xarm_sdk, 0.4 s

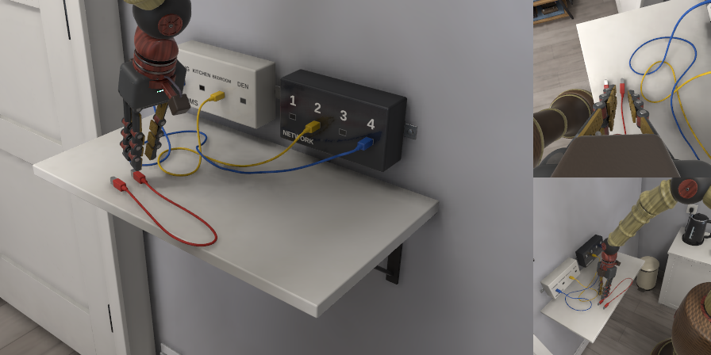R 569 173 66, 2 35 -94, 100 -8 -1, 23. Camera -1 -715 582, 61 63 -48, 72 -70 0
arm.set_servo_cartesian([569.3, 172.9, 66.2, -179.6, -20.4, 85.3])
arm.set_gripper_position(148)

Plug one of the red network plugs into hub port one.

arm.set_servo_cartesian([568.9, 171.9, 61.6, -179.5, -20.5, 85.3])
